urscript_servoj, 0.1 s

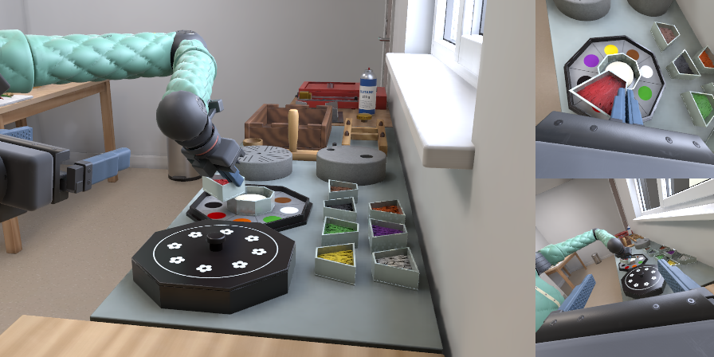R joints 25 61 -10 125 -46 51 -42, 613 -246 292, 14 99 -7, 98 -15 -12, 110. L joints 91 50 -99 127 -123 116 136, 663 282 94, 30 61 -73, 90 -44 1, 2. Torso joints 524. Camera 914 -762 437, -17 94 -30, 98 17 0
servoj([0.4291, 1.0644, -0.1831, 2.1824, -0.7962, 0.8910, -0.7398]) # right
rq_move(0) # right
servoj([1.5895, 0.8695, -1.7271, 2.2157, -2.1497, 2.0163, 2.3822]) # left
rq_move(250) # left
set_torso([0.524])

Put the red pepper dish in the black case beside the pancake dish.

servoj([0.4340, 1.0642, -0.1843, 2.1827, -0.7980, 0.8910, -0.7349]) # right
servoj([1.6439, 0.8499, -1.7936, 2.2385, -2.0789, 2.0135, 2.4774]) # left
rq_move(255) # left
set_torso([0.522])
